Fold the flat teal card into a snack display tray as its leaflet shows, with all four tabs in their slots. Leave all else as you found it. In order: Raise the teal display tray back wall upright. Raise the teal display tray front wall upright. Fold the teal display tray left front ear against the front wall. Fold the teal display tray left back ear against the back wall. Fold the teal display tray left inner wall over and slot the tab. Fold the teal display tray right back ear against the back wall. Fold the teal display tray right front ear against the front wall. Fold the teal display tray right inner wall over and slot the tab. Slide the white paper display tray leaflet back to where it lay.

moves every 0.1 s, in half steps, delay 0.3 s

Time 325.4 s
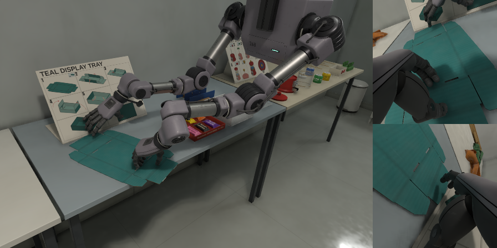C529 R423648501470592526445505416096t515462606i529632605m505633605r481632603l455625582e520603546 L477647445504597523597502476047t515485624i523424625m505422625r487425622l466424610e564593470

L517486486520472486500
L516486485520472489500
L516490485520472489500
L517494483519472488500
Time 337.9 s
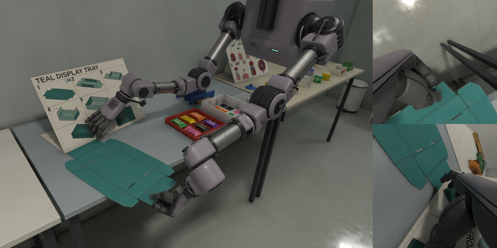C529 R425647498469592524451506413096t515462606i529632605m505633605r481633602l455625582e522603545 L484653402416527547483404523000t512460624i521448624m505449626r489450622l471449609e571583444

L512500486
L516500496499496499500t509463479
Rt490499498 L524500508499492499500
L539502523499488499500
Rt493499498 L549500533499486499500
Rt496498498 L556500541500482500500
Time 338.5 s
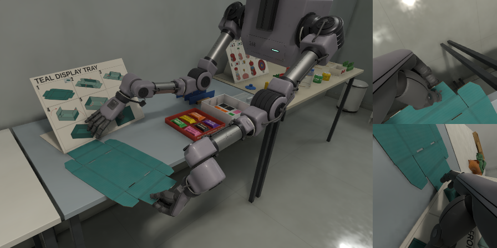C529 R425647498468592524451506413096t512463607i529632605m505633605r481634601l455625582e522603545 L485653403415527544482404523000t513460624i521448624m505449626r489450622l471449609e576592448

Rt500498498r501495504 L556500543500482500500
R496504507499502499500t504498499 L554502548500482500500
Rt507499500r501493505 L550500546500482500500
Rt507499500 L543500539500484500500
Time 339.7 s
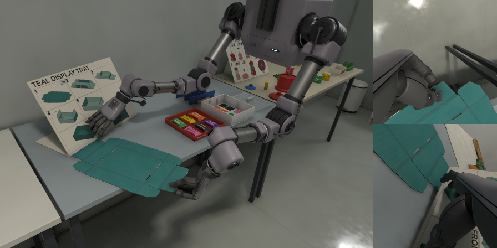C529 R425647498466592521456504410096t515462607i529632605m505633605r481635600l455625582e522604547 L497653414409527531479405521000t513459624i521448624m505449626r489450622l471449609e593612465

Rr501489507 L471500453499514499500
L475500460499512499500
Rr501490507 L481500463499508499500
L492500469499506496500
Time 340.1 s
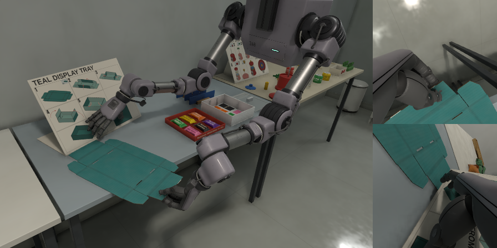C529 R425647498466592521455504411096t517462607i529632605m505633605r481634601l455625582e522604547 L489653405413526542482404522000t513459624i521448624m505449626r489450622l471449609e581599452

Rt496500499 L500498475497504497500
Rt495499499 L507498479
Rt494499499r501492505 L512500483499500499500
Rt493499499
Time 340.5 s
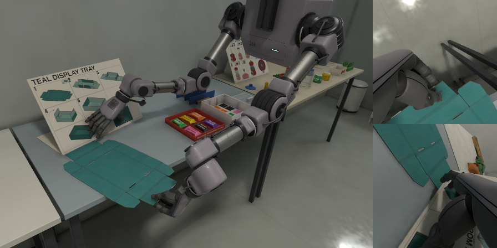C529 R425647498467592522453505412096t519463607i529632605m505633605r481632603l455625582e522603546 L484652401416527547483404523000t513460624i521448624m505449626r489450622l471449609e572584444

Rt492499499r501492505
L512500486
Rt491499498r501493505
hold
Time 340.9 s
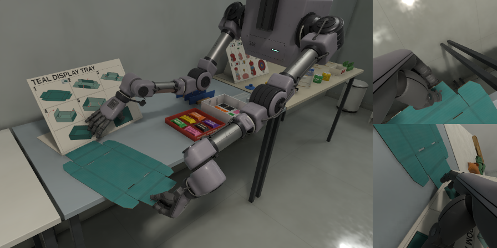C529 R425647498467592522453505412096t518462607i529632605m505633605r481632602l455625582e522603546 L484652401416526547483404523000t513460624i521448624m505449626r489450622l471449609e570582442

Rt491499498r501493504
hold
Lt510463480i499517492m500512493l499501500
Rt491500498r501493505
Ll499502499
Rr501494505
R496508513501496499500
R497508514501494499500 Ll499500500
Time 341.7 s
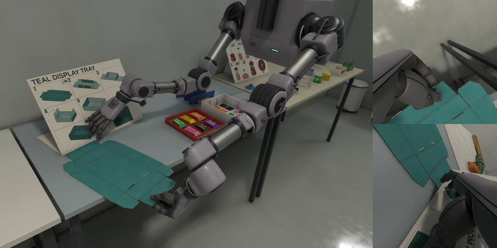C529 R425647498468592523452505412096t516463607i529632605m505633605r481633602l455625582e522603546 L484653401416527547483404523000t513460624i521448625m505449626r489450622l471450609e570581442

R498508516500492497500t491499498r501494504
R498508516499490499500
R498508516500488500500t491498497r500496502
R498510516500488500500r500499500
R497510514499488499500t491498497r500501499
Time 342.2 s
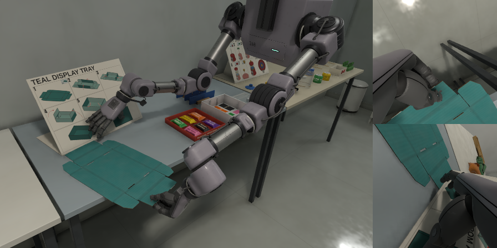C529 R426647498467592522454505411096t516463607i529632605m505633605r482629605l455625582e522604546 L484653401416527547483404523000t513460624i521448625m505449626r489450622l471449609e570581442

R498510516500486500500r500504497
R498510516499486501500r499505497
R498510516497486500500
hold
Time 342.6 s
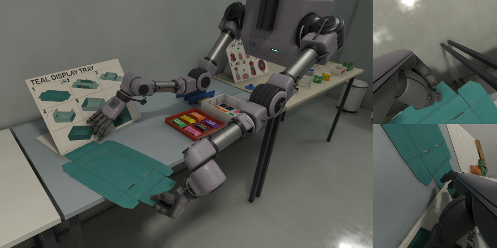C529 R426647499467592522458506409096t515462606i529632605m505633605r481629604l455625582e522604547 L484653401416527547483404523000t513460624i521448625m505449626r489450622l471449609e570581442

Rr500501499
hold
hold
hold
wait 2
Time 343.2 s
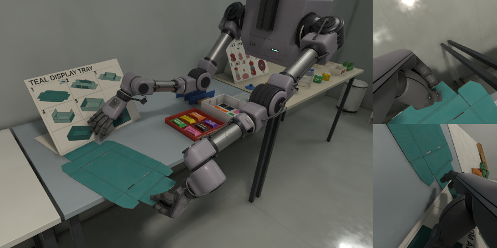C529 R427646499467592521461507408096t515462606i529632605m505633605r481633602l455625582e522604548 L484653401416527547483404523000t513460624i521448625m505449626r489450622l471449609e570581442

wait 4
Rt491499498
Lt503487495i500503498m500501498r500499498
Lt504485494m500500498r500498499
hold
Rt496498498 Lt503486494r500500499
R498506507t498498498 Lt502488494m500503497
Rt499498498
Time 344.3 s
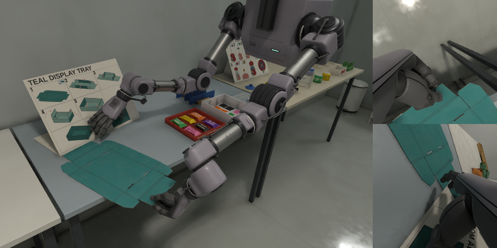C529 R426647500466592521461507408096t510463606i529632605m505633605r481633602l455625582e521605548 L485653400416527547482404524000t514459624i521445625m505447626r489448622l471449609e570581442

Rt500498498
Rt500498498
Rt501498498
hold
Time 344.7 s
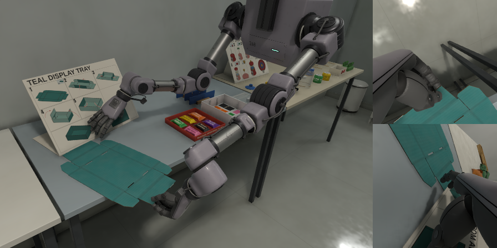C529 R426647500466592520462506408096t511463606i529632605m505633605r481633602l455625582e521605549 L485653400416527547482404524000t514459623i521445625m505446625r489447621l471449609e570581442

Rt501498498
hold
Rt501498498
hold
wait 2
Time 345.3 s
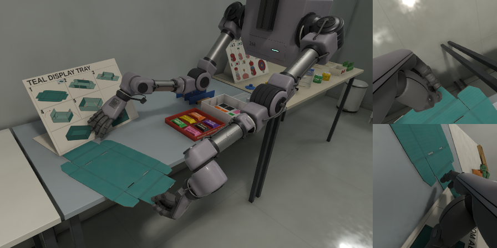C529 R426647501466592520463506407096t515462606i529632605m505633605r481633602l455625582e521605549 L485653400416527547482404524000t514458623i521445625m505446625r489447621l471449609e570581442

hold
hold
Rt499498499
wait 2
R514502489 Lt501498500i500502500m500501500r500499500l500499501
R527498474497496500500 Lt503485494i499509496m500504498r500501500
R522498459497494500500t499498498 L504500496t504472486i499516493m500508496r500503499
R505498453499492501500t500499499 L504500496t505468482i499518491m500509495
R492502455499492501500 L506498492i498519491r500504498
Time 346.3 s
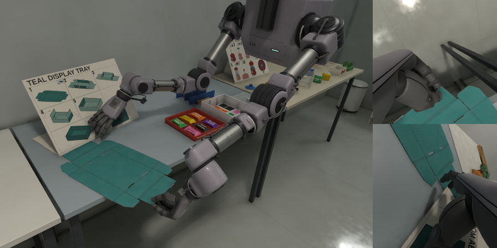C529 R428647499466592520463506407096t515463607i529632605m505633605r481633602l455625582e523605548 L486653399416527547482405524000t515459623i521445625m505446625r489447621l471448609e571581442

R491504456500492500500 L512500489t505470484m500510495
R494504456500492500500 L519500488t504471484
R495502457497494500500 L519500488i498520490
R498502474497496500500 L516502490
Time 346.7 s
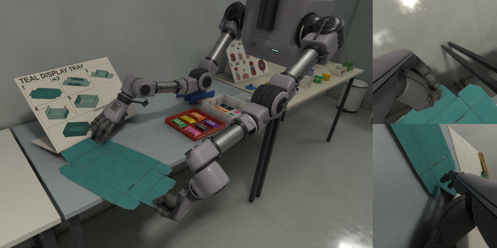C529 R429647490465592517468506405096t515462607i529632605m505633605r481633602l455625582e521601542 L487652398416527547482405524000t515456622i521445625m505446625r489447621l471448610e572582441

R499500493500498500500 L511500492
R500500500 L507500496
hold
hold
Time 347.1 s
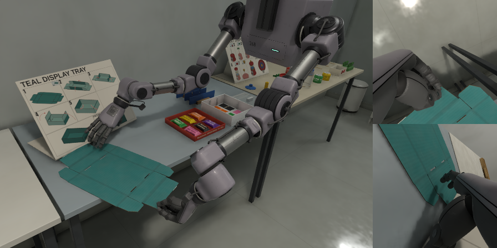C529 R428647482464592516472505404096t515462607i529632605m505633605r481633602l455625582e519597538 L490652395416527547482405524000t515455622i521444625m505446625r489447621l471448610e575585440

hold
L500500500
hold
Lt503473485m500511494
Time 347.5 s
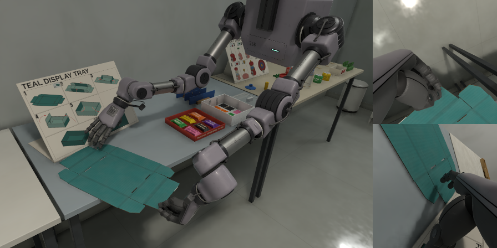C529 R428647482464592516472505404096t515462607i529632605m505633605r481633602l455625582e519597538 L491652395416527547482405524000t515455622i521444625m505446625r489447621l471448610e575585440

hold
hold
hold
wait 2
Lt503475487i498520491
